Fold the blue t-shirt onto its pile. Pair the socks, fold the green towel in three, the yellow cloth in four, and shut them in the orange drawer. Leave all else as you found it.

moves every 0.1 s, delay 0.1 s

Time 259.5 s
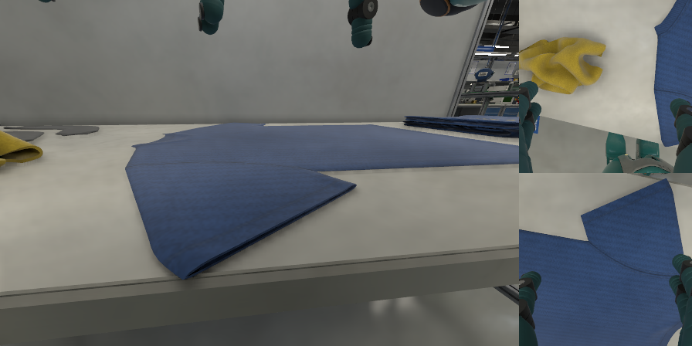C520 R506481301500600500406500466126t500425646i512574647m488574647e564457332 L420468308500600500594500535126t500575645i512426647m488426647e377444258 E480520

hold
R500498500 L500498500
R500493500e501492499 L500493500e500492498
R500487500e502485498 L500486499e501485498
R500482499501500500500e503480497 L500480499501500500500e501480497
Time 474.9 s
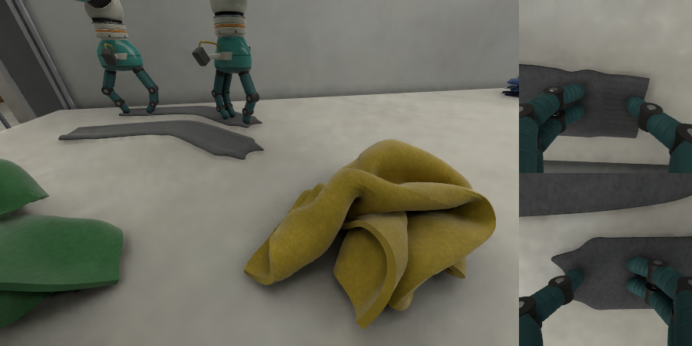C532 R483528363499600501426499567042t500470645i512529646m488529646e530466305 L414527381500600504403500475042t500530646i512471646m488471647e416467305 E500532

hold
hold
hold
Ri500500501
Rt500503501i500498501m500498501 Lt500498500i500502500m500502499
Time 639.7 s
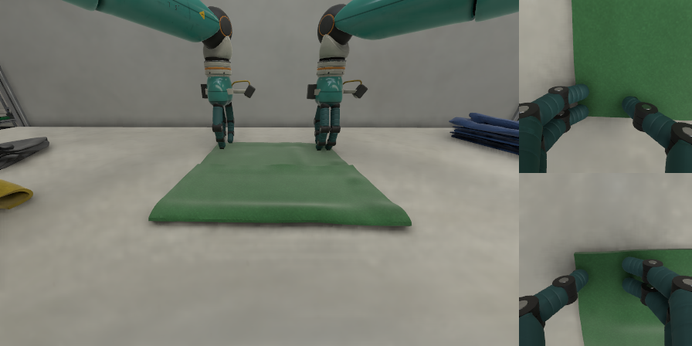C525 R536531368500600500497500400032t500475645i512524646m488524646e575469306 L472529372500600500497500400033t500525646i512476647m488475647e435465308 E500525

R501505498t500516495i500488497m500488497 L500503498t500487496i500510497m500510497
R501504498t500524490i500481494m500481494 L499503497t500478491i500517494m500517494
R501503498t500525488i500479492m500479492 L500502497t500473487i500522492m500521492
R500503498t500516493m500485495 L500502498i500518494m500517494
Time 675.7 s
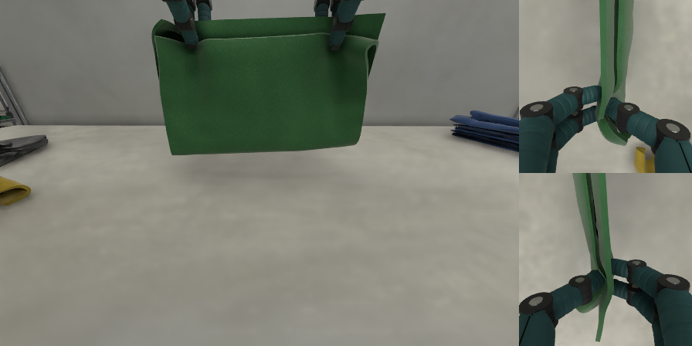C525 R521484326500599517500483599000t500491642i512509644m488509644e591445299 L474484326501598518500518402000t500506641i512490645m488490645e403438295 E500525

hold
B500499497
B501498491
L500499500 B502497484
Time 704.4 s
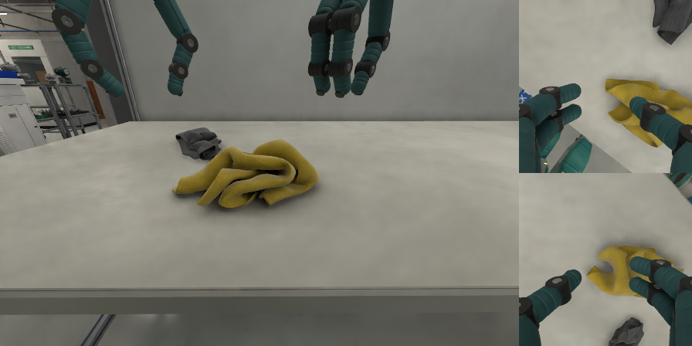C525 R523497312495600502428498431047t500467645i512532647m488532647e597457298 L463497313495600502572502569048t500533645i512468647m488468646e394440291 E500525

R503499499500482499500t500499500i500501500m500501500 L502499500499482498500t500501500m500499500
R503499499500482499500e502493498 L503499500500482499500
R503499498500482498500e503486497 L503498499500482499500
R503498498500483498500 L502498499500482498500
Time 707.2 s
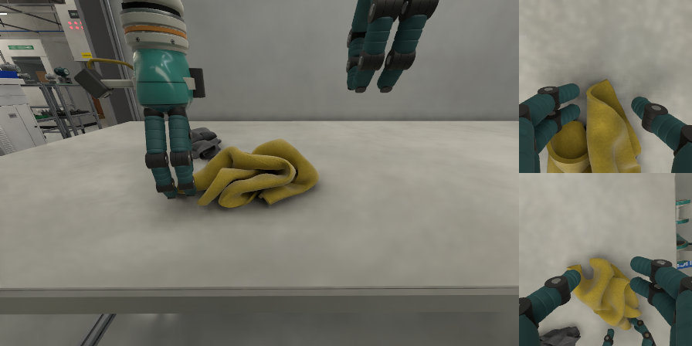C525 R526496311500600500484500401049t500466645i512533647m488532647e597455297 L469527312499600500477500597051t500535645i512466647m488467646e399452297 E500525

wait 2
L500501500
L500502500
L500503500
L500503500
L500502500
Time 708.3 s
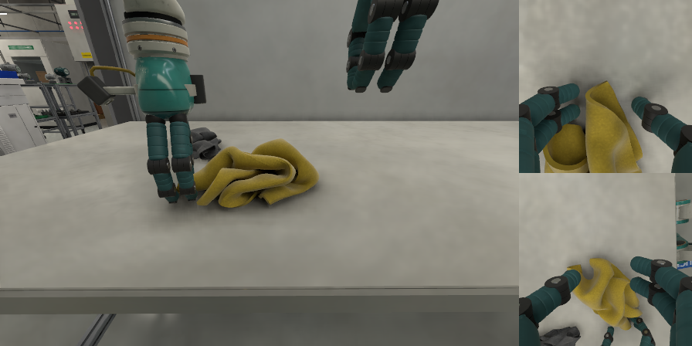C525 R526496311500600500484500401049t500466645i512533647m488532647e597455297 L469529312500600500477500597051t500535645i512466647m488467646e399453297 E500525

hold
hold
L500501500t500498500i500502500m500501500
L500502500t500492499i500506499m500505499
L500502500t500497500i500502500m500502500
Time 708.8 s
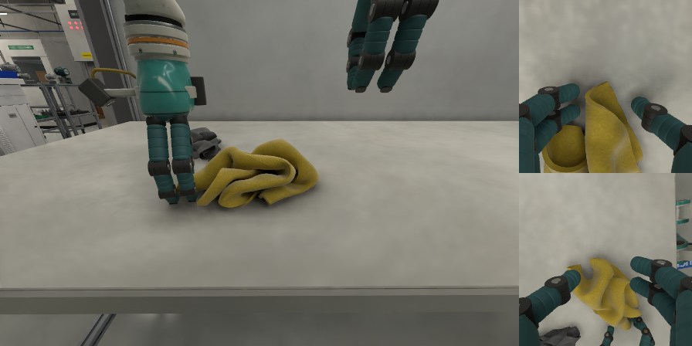C525 R526496311500600500484500401049t500466645i512533647m488532647e597455297 L469529312499600500477500597050t500534645i512467646m488467646e399453297 E500525

L500503500t500492498i500507499m500507499
Lt500489498i500510499m500510499
Lt500489498
Lt500485496i500514497m500513497
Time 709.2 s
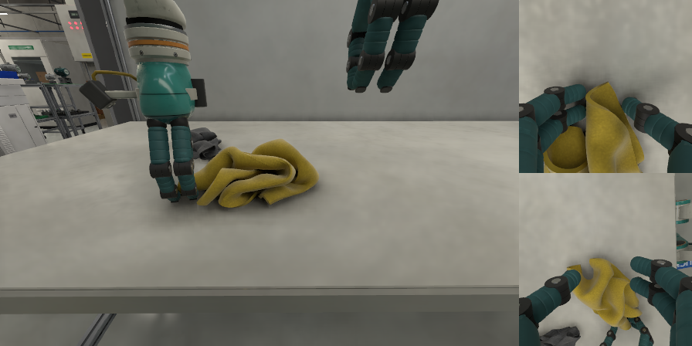C525 R526496311500600500484500401049t500466645i512533647m488532647e597455297 L469530312500600500477500597031t500523643i512475645m488475645e399454297 E500525

Lt500492499i500508499m500508499
Lt500501502i500502501m500501501
L500501500t500506503i500498502
Lm500498502
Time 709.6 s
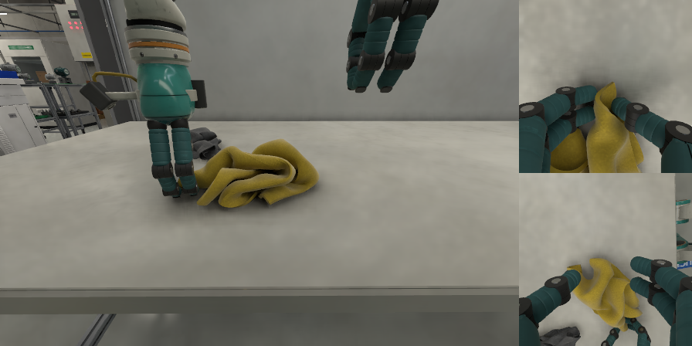C525 R526496311500600500484500401049t500466645i512533647m488532647e597455297 L469530312500600500477500597016t500516643i512483645m488483645e399454297 E500525

Lt500504502
L499503500m500498502
Lt500504501i500497501m500497501
L499502500t500504502i500497502m500497502
Lt500504502i500497502
Lt500500501i500500501m500500501
Lt500491497i500507498m500507498
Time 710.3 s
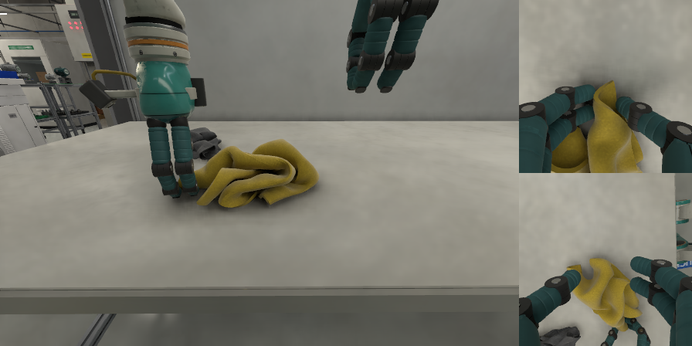C525 R526496311500600500484500401049t500466645i512533647m488532647e597455297 L469529312500600500477500597020t500519645i512482646m488482646e399454297 E500525

Lt500483494i500512496m500513496
Lt500486494
L500501500t500488495i500510497m500511497
Lt500493498i500506499m500507498
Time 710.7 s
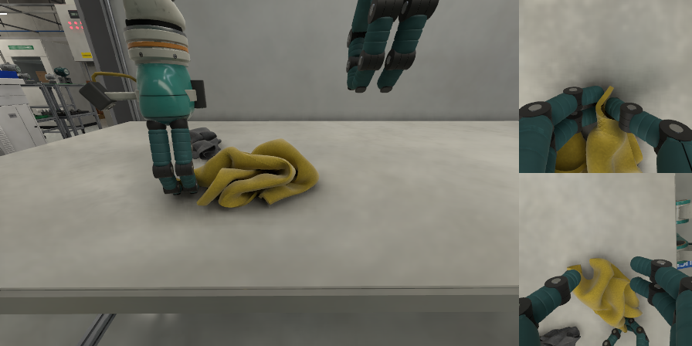C525 R526496311500600500484500401049t500466645i512533647m488532647e597455297 L469530312500600500477500597000t500508641i512491643m488490644e399454297 E500525

L500501500t500496499i500503500m500505499
L500502500t500498500i500502500m500503499
Lt500500501i500501500m500502500
Lt500501502i500499501m500501501
Lt500498500i500501500m500503500
Lt500496499i500502500m500504500
Lt500491496i500507497m500508497
L500502500t500487494i500510496m500511496
Lt500479488i500516492m500518492
Lt500476485i500519491m500521490
Lt500476485
Li500519491m500521490
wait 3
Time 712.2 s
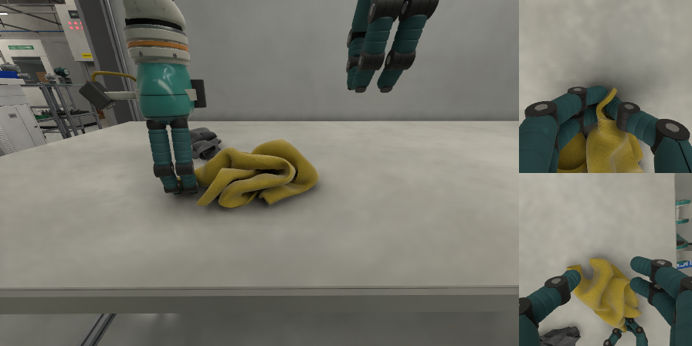C525 R526496311500600500484500401049t500466645i512533647m488532647e597455297 L469530312500600500478500597000t500507642i512494644m488491645e399454297 E500525

L500503500i500518490
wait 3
R491501499500499500500t500501500i500499500m500499500 L498498501500500497500
R482501497 L497493501501500494500
R478501496500499500500t500504499i500497499m500497499 L496489501502500493500m500522489
R479502496500499500500t500503500i500497500m500497500 L496488500502500493500t500476485
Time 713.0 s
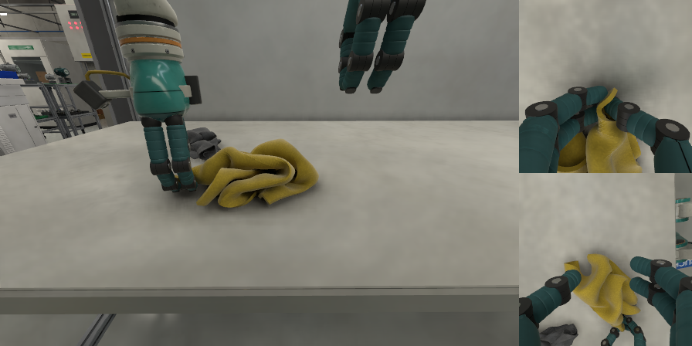C525 R521496310500600500485500401047t500467645i512532647m488532647e592455300 L468528312505600501478500597000t500507642i512494644m488491645e394453294 E500525

R479504495500498500500t500505499i500496499m500496499 L497490501501500493500
R479504495t500502500i500498500m500498500e481499508 L497491501501500493500
R478504495t500505500i500496500m500496500e482497507 L496491501501500493500
R478504495500499500500t500501501i500498501m500499501e481500507 L495491501501500493500
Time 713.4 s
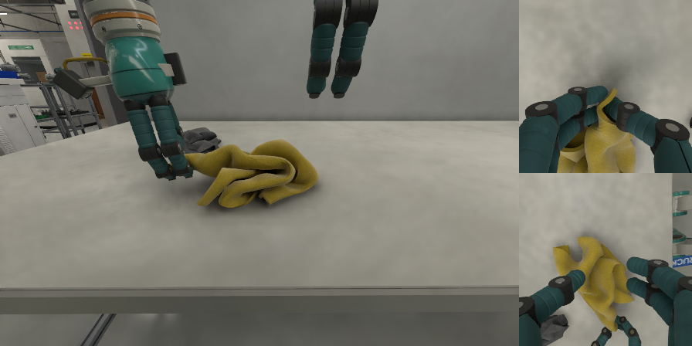C525 R513497308500600500487500401040t500471645i512529646m488528646e585455303 L467524312515599503478501597000t500507642i512494644m488491645e389452290 E500525

R478505495500498501500t500504500i500497500m500497500 L495491501501500492500
R478507495500498501500t500499500i500501500m500501500 L494493501501500492500
R478508494500498500500t500499500i500499500m500499500 L494493501502500491500
R478509494t500500501 L494493501502500491500
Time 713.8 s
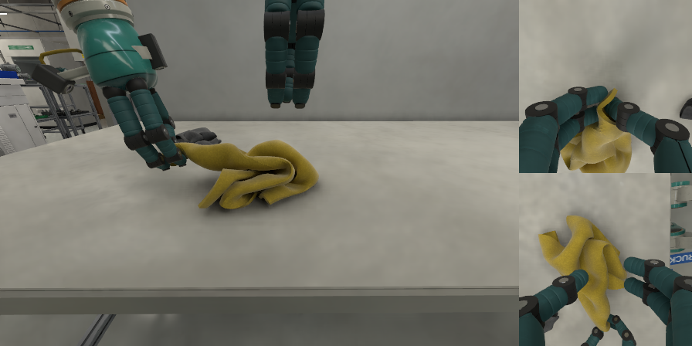C525 R504500306500600500489500401035t500474645i512526646m488526646e576456306 L465520313526596505478501598000t500507642i512494644m488491645e382452284 E500525

R478510494500499500500t500504499i500497499m500497499 L493493500501500491500
R478511494500498500500t500502500i500498500m500498500 L493493501501500491500
R477512494500498500500t500504499i500497500m500497500 L492494502502500491500
R478512494500498501500t500499501i500499501m500499501 L492495501502500492500
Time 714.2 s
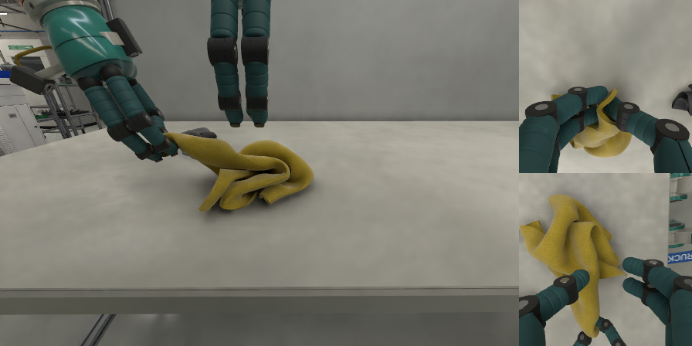C525 R494504303500600500492500400032t500476645i512525646m488525646e566458308 L463517313539592507478502598000t500506642i512494644m488491645e375451276 E500525

R487507496 L495497501501500495500
hold
R500500500500500500500 L501500500
hold
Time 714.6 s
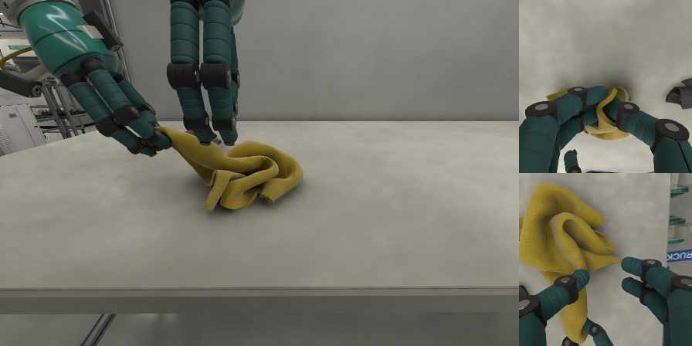C525 R488507301500600500493500400031t500475646i512524647m488524647e561460309 L461516314546588509478502598000t500506642i512494644m488491645e372451271 E500525

R500500500
hold
R500500500500501500500
R499500499501508501500
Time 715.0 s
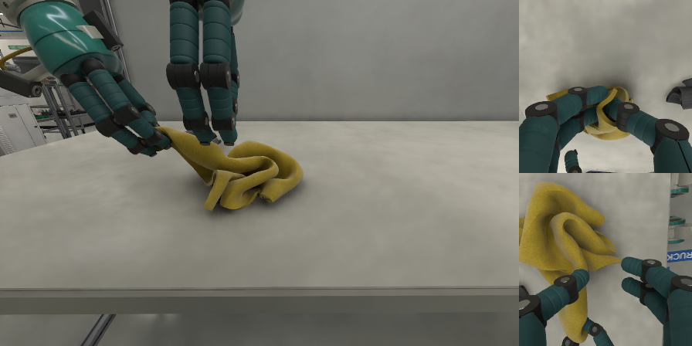C525 R488507301500600500493500400031t500475646i512524647m488524647e561460309 L461516313546588509478502598000t500506642i512494644m488491645e372451271 E500525

R497501497502514502500t500501500
R497501496502517502500
R497502497502518502500i500499500m500499500e499496500
R496502498502517502500
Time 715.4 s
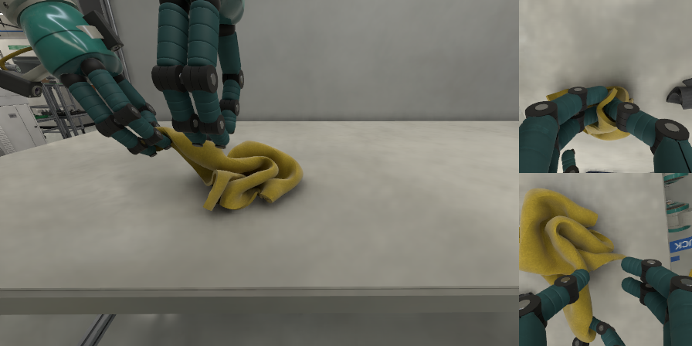C525 R487508300498600502475501403031t500476646i512524647m488524647e560460309 L461516313546588509478502598000t500506642i512494644m488491645e372451271 E500525

R497502497502517502500
R497503497502518502500
R497503498502518502500t500501500m500499500
R497504498502517502500
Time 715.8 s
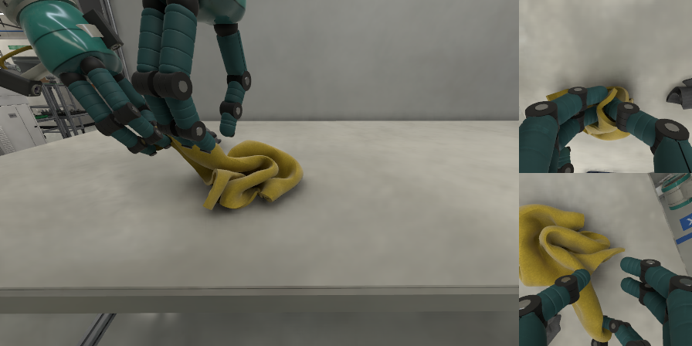C525 R485508299496600506450503413030t500476646i512523647m488523647e560459309 L461515313546588509478502598000t500506642i512494644m488491645e372451271 E500525

R497504498502517502500i500499500
R497504498502517502500
R497504498502517502500t500501500m500499500
R498505498502517502500
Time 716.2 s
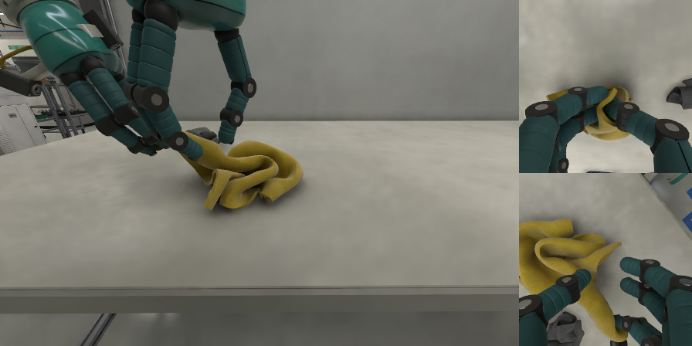C525 R484510298495599510427504432028t500477646i512522647m488522647e558460309 L461515313546588509478502598000t500506642i512494644m488491645e372451271 E500525

R498505499503518502500i500499500
R498505499503518502500
R498505499502517502500m500499500
R498506499502517502500
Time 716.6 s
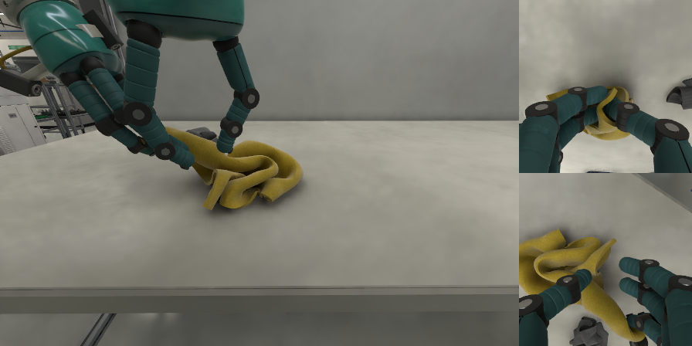C525 R483512298496599515411504454026t500478646i512521647m488521647e556461309 L461515313546588509478502598000t500506642i512494644m488491645e372451271 E500525

R498506499502517502500t500501500i500499500
R498506499502517502500
R498506500502518502500t500502500m500499500e495500500
R498507500502518502500t500501500
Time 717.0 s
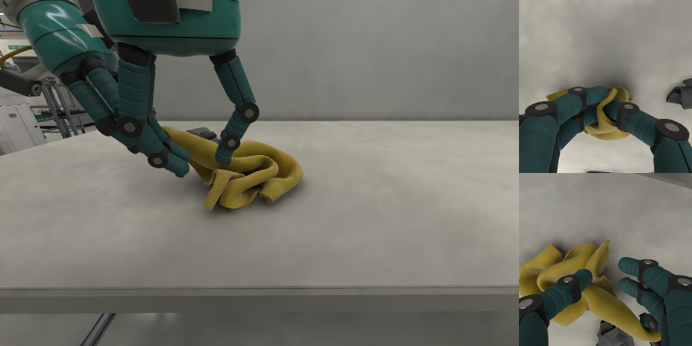C525 R482515298497598518403502476025t500478646i512521647m488521647e554462309 L461515313546588509478502598000t500506642i512494644m488491645e372451271 E500525

R498506500502516502500
R499507500501510501500
R500508500
R499509501
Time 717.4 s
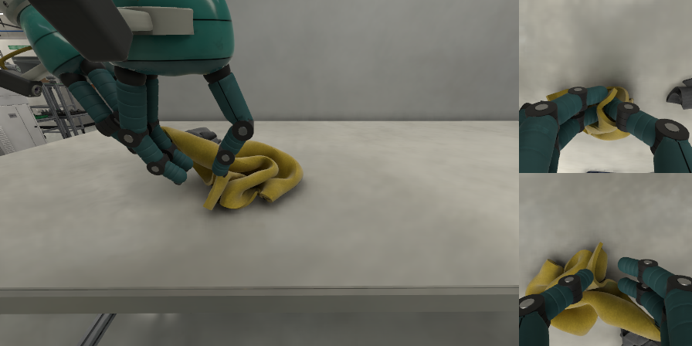C525 R482518298500598521400500498024t500479646i512520647m488520647e552463309 L461515313546588509478502598000t500506642i512494644m488491645e372451271 E500525

R499510501
R499511501
R499511501
R499511502
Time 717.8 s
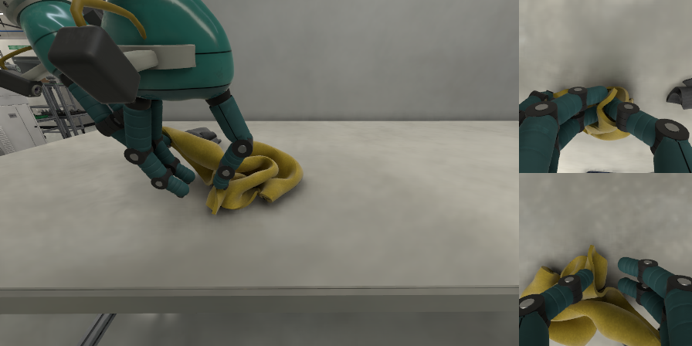C525 R481522298500598520400500499024t500479646i512520647m488520647e552466309 L461515313546588509478502598000t500506642i512494644m488491645e372451271 E500525

R500511502
R500507501
hold
hold
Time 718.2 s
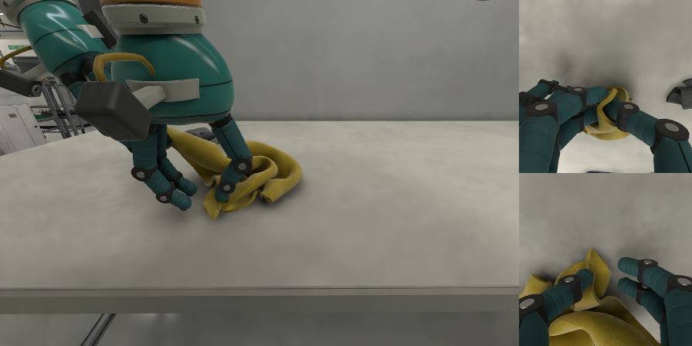C525 R481526299500598520400500499024t500479646i512520647m488520647e552469309 L461515313546588509478502598000t500506642i512494644m488491645e372451271 E500525

hold
R500501501499500498500
R500502501498500496500
R500502500498501495500
R499501500497501495500t500499499
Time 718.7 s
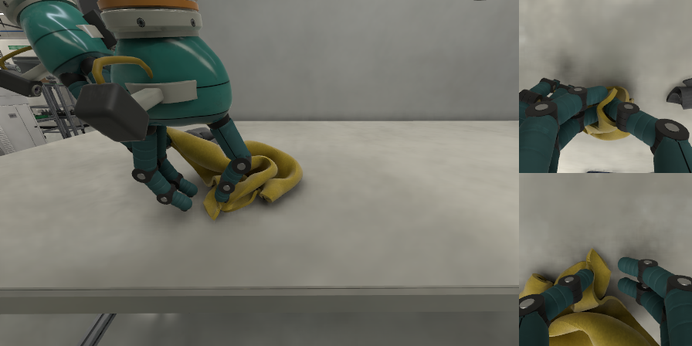C525 R481527299503598519400503499024t500479646i512520647m488520647e550469308 L461515313546588509478502598000t500506642i512494644m488491645e372451271 E500525

R499501500497501496500
R500502501498501496500
R500502501498500495500
R499502500497500496500
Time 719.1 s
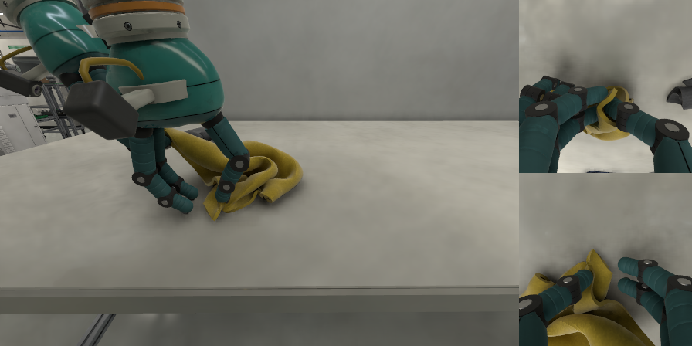C525 R481528299511598515401511500024t500479645i512520647m488520647e546468308 L461515313546588509478502598000t500506642i512494644m488491645e372451271 E500525

R500501500498501498500t500500501
hold
R500500500
hold
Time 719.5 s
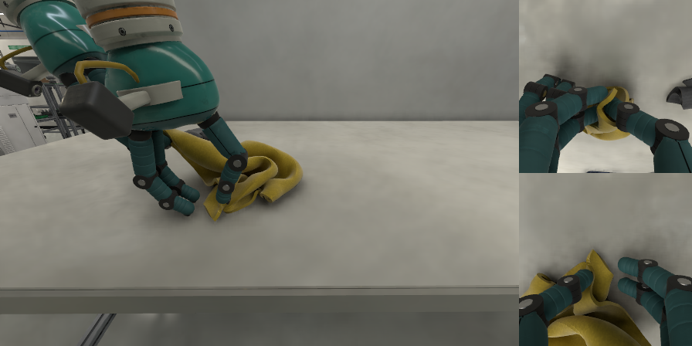C525 R481528299514598513401514500024t500479645i512520647m488520647e545469308 L461515313546588509478502598000t500506642i512494644m488491645e372451271 E500525

hold
R500501500
hold
R500502500
hold
hold
R500502500
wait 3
R501501500t500505499i500497499m500496499
R502501500t500511496i500492497m500491497
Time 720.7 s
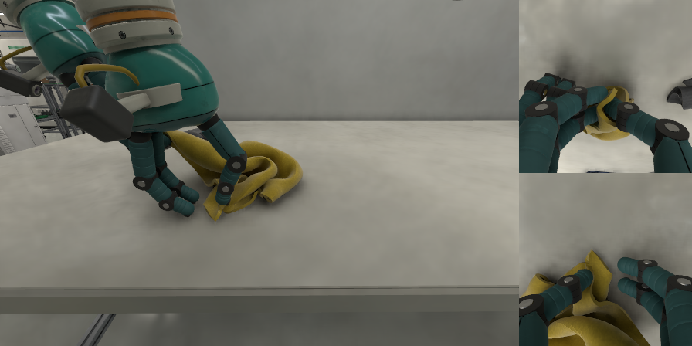C525 R481528299514598513401514500024t500479646i512520647m488520647e545469308 L461515313546588509478502598000t500506642i512494644m488491645e372451271 E500525

R503501500t500520492i500485495m500485495
Rt500520491i500484494m500484494
R502501500t500522488i500481492m500481492
Rt500516491i500485494m500484493
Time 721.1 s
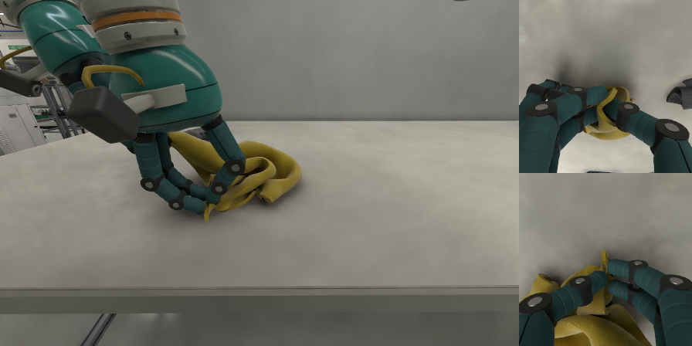C525 R482528299514598512401514500000t500496639i512507642m488507643e546469308 L461515313546588509478502598000t500506642i512494644m488491645e372451271 E500525

R502501501t500512494i500487495m500488495
R503501501t500512494i500487495
R503501500t500513493i500486494m500488494
R502502500t500514492i500486493m500487494
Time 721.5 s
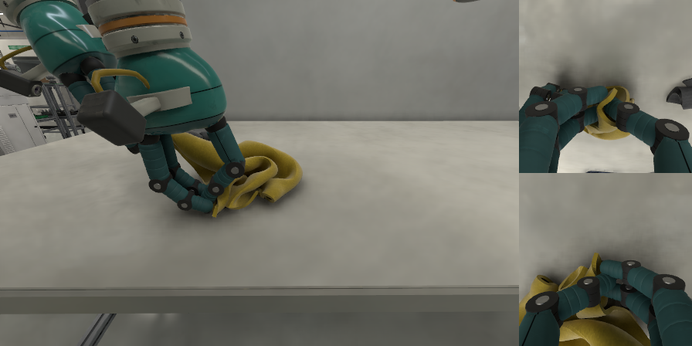C525 R483529299514598512401514500000t500501638i512503642m488502642e547469308 L461515313546588509478502598000t500506642i512494644m488491645e372451271 E500525

Rt500514491i500485492m500486493
R501502501t500515491
R500502501m500485493
R500502500i500485492
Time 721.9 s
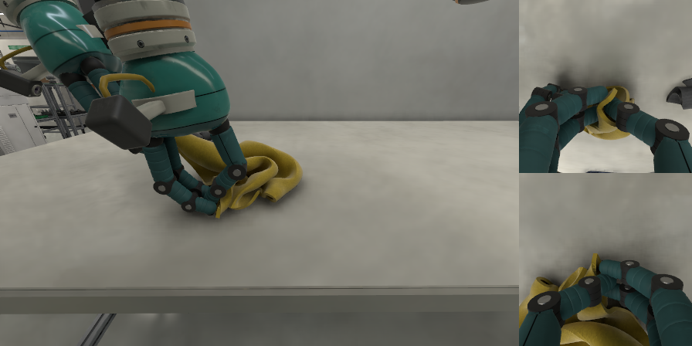C525 R483530299514598512401514500000t500502639i512502642m488501642e547470308 L461515313546588509478502598000t500506642i512494644m488491645e372451271 E500525

R500502500t500515490i500484492m500485492
R501502500t500516490
hold
Ri500484492m500485492
hold
Rt500517489
R500502500
R498499500t500510494i500490495m500490495
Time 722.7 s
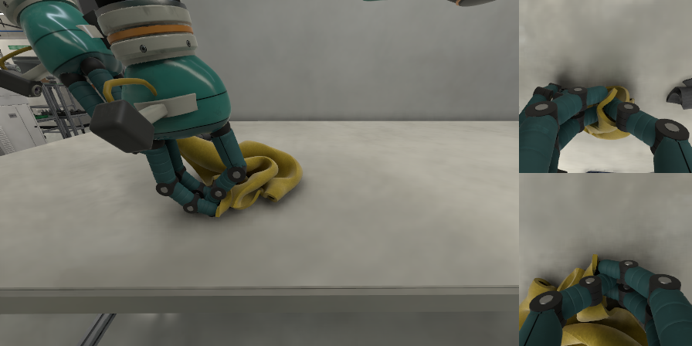C525 R483530299513598513401514500000t500502639i512501643m488500643e548470308 L461515313546588509478502598000t500506642i512494644m488491645e372451271 E500525

R496497500501499501500t500496502i500502501m500502501
R496494499501499502500t500485505i500511503m500512503 L499499500
R498492499501500503500t500486505i500509503m500511503 L499498500
R499491499t500484505i500511502m500513502 L499498500
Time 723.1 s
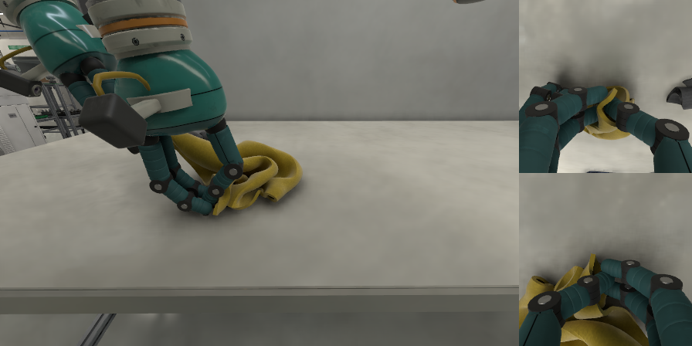C525 R482529299512598513401512499000t500499641i512505645m488504644e547469308 L461515313546588508478502598000t500506642i512494644m488491645e372451271 E500525

R500490499500500502500t500492502i500506501m500506501 L499497500
R502488498501499503500t500493501i500507500m500507500 L498493501
R504486498501499504500i500504500m500504500 L497488501500500501500
R507484498501499504500t500495500i500505500m500505500 L496482502
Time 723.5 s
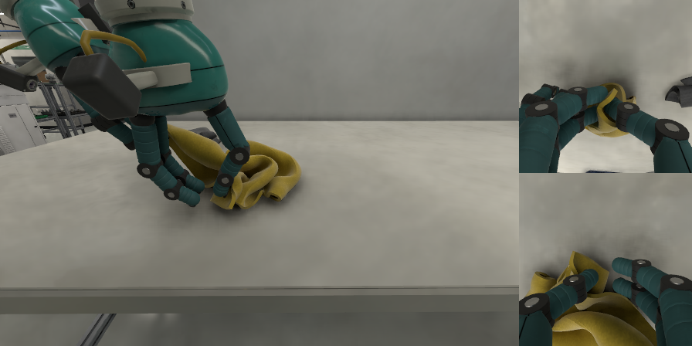C525 R482524299508599515400508499015t500483645i512515647m488515646e549467308 L460514313546588508478502598000t500506642i512494644m488491645e371451270 E500525

R509483497501500503500 L495478502500499501500
R509484497502500503500t500495500i500505500m500505500 L494476502499499502500
R508487498501499503500 L494476503
R507489499500499502500i500503500m500503500 L495478503500501502500e502488498
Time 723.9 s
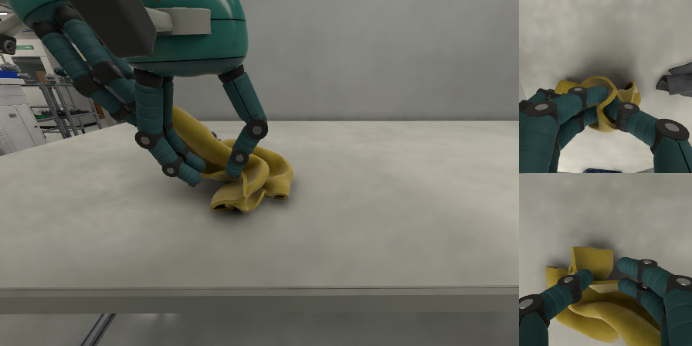C525 R485517298502599517400503499025t500478646i512521647m488521646e555464309 L458504314544589509478502597000t500506642i512494644m488491645e371447268 E500525

R506491500500500501500t500498500i500502500m500502500 L497479502500501502500e502489499
R505492500 L497480502500501502500
R505493500i500502500m500502500 L497481501500501503500
R504494500t500499500 L497481502500501503500
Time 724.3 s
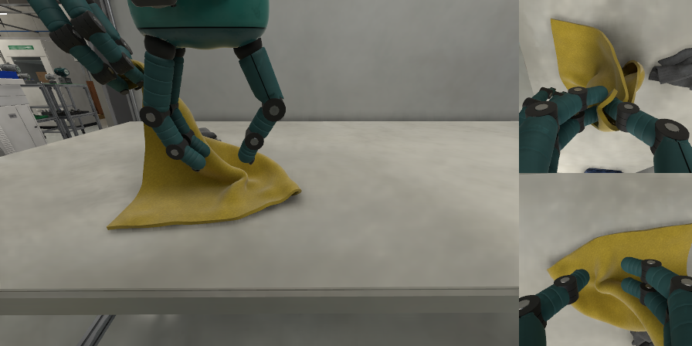C525 R488513297500598518400500498031t500475646i512524647m488524647e559462309 L456495315542591508479501598000t500506642i512494644m488491645e371444267 E500525

R504495500t500499500 L498480502500501502500
R503496500t500499500 L498480501500501502500
R503497500 L498482501500501502500
L499489501
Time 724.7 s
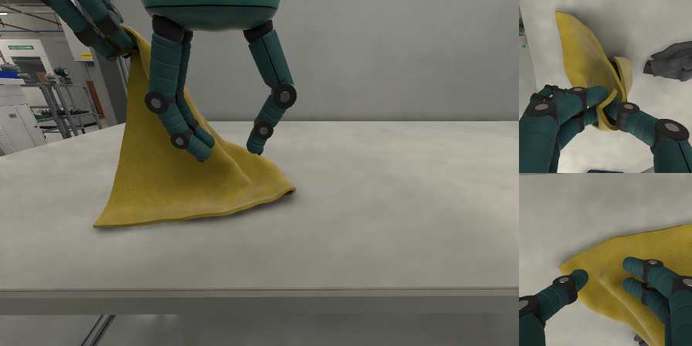C525 R490511297500598517400500498034t500474646i512525647m488525647e560461309 L455486316538592507480500598000t500506642i512494644m488491645e373441268 E500525

L500497501500500501500
L500500500
hold
hold
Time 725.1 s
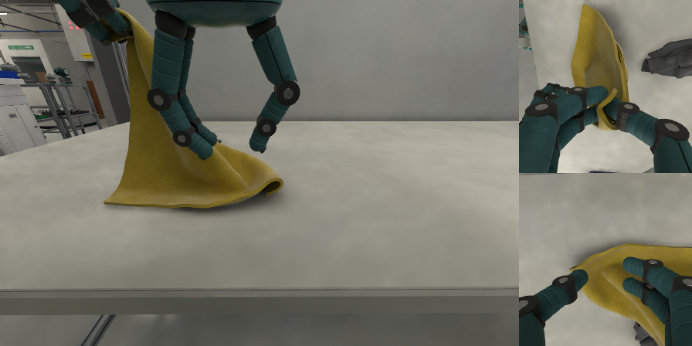C525 R490510297500598517400501498034t500474646i512525647m488525647e561460309 L455484316537593507481500598000t500506642i512494644m488491645e373440269 E500525

hold
hold
hold
hold
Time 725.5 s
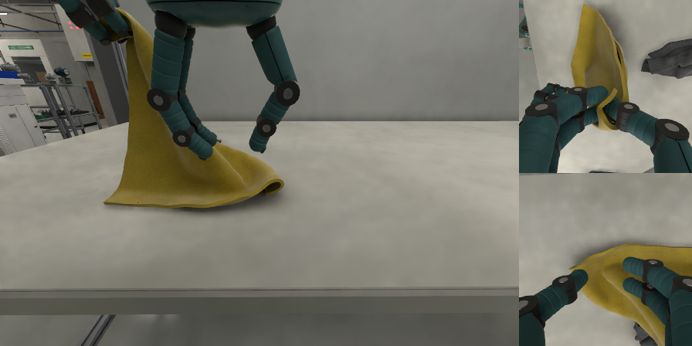C525 R490510297500598517400501498034t500474646i512525647m488525647e561460309 L455484316537593507481500598000t500506642i512494644m488491645e373440269 E500525

hold
hold
R491500501500492499500i500501500m500501500 L500501505
R482501502499484497500 L499502510
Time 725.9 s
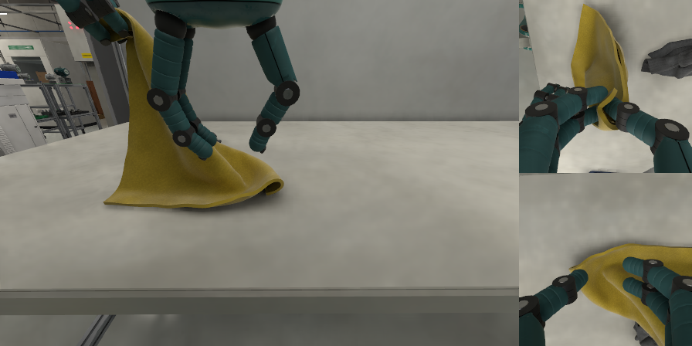C525 R490510297500598517400501497034t500474646i512525647m488525647e559460309 L455484316537593507481500598000t500506642i512494644m488491645e374440269 E500525

R480501502499482497500 L498503512
R480502502499481497500t500499500 L498502511
R481502502499481497500 L499502510
R482502502499481497500 L499503510
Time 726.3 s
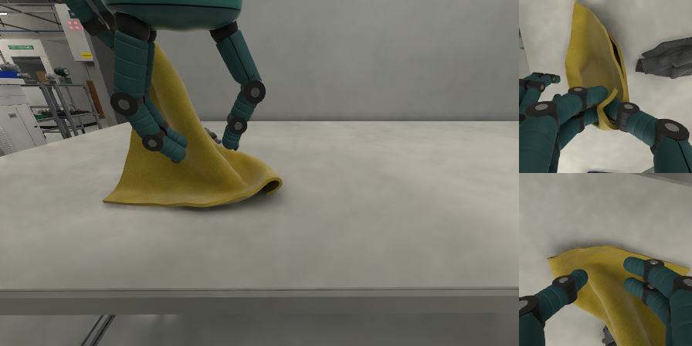C525 R481511298500599516405505469035t500473646i512526647m488526647e551460309 L454485321537593507481500598000t500506642i512494644m488491645e375441272 E500525

R483502503499481497500 L499503510
R483503503499481497500t500499500i500501500m500501500 L499502510
R484503503499482497500 L499502509
R484503503499482498500 L499503508
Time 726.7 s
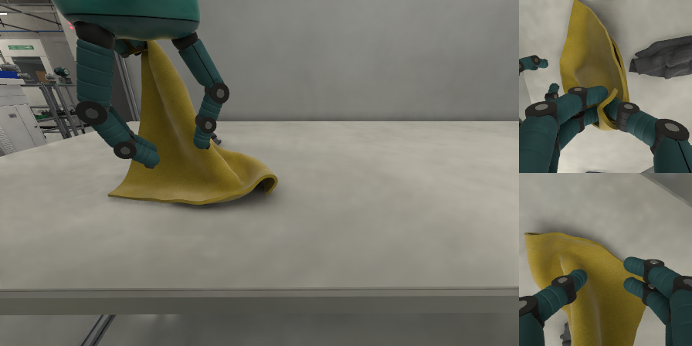C525 R474512299500599514416508446036t500473646i512526647m488526647e546460308 L454486325537593507481500598000t500506642i512494644m488491645e376442273 E500525

R485503503499483498500 L499503508
R486504503500483498500 L499503508
R487504504500484498500 L499503508
R487504504499484498500 L499503508
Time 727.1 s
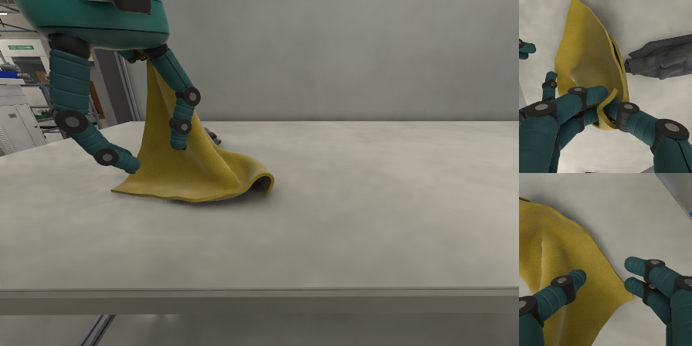C525 R468513300500599513434510425037t500472646i512527647m488527647e540461307 L453487328537593507481500598000t500506642i512494644m488491645e377443275 E500525

R487505505499484499500 L499503507
R487506505499485499500 L499503507
R488506505499485498500 L499503507
R489506505499484498500 L499503506
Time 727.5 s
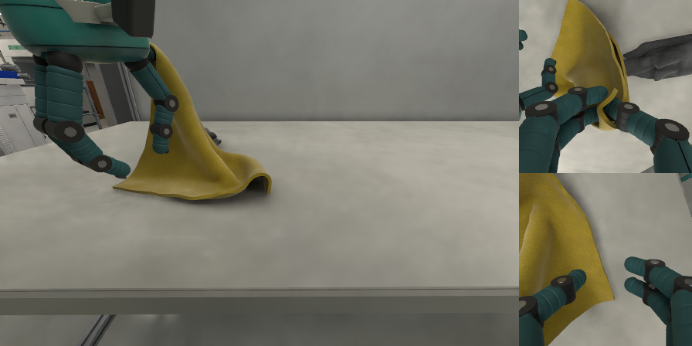C525 R462516302499599511454510412037t500472646i512527647m488527647e535462306 L453488332537593507481500598000t500506642i512494644m488491645e378444277 E500525

R489507506499484498500 L499503506
R489508506499484498500 L500504506
R490508506499485498500 L499504505
R492507506499486499500 L499504505
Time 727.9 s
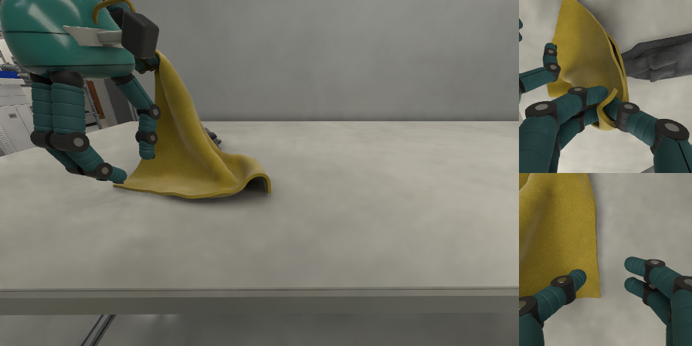C525 R457519305500600509477509403037t500472646i512527647m488527647e531463305 L452490334537593507481500598000t500506642i512494644m488491645e379445278 E500525

R495504504500491499500
hold
hold
hold
